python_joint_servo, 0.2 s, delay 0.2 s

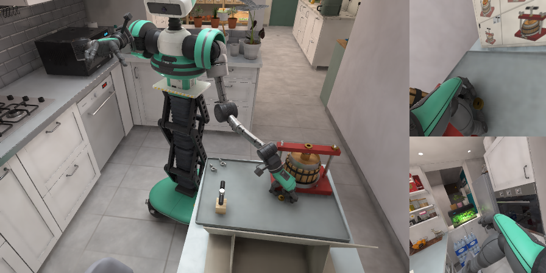R joints 84 39 -65 131 -157 82 -52, 468 16 516, 59 68 -44, 81 -49 32, 96, tips 15 -12 123, 21 106 124, 4 106 125, -13 107 122, -28 104 102. L joints 17 19 51 69 -19 -61 31, 337 702 4, 1 0 -100, -17 -99 0, 23, tips 16 -20 106, 17 -74 107, 6 -44 74, -10 -41 66, -21 -39 60. Torso joints 454. Base. Camera 1086 733 826, -71 -37 -59, -46 89 0
right.servo_j([1.473, 0.679, -1.140, 2.281, -2.736, 1.424, -0.912])
right.gripper.move(0.096)
right.move_thumb(0.015, -0.012, 0.123)
right.move_index(0.021, 0.106, 0.124)
right.move_middle(0.004, 0.106, 0.125)
right.move_ring(-0.013, 0.107, 0.122)
right.move_little(-0.028, 0.104, 0.102)
left.servo_j([0.292, 0.327, 0.891, 1.211, -0.336, -1.065, 0.536])
left.gripper.move(0.023)
left.move_thumb(0.016, -0.020, 0.106)
left.move_index(0.017, -0.074, 0.107)
left.move_middle(0.006, -0.044, 0.074)
left.move_ring(-0.010, -0.041, 0.066)
left.move_little(-0.021, -0.039, 0.060)
torso.move(0.454)
base.move(0.000, 0.000, 0.000)

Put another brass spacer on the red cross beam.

right.servo_j([1.474, 0.675, -1.141, 2.277, -2.737, 1.425, -0.912])
left.servo_j([0.296, 0.332, 0.890, 1.187, -0.339, -1.048, 0.543])
left.move_ring(-0.010, -0.040, 0.065)
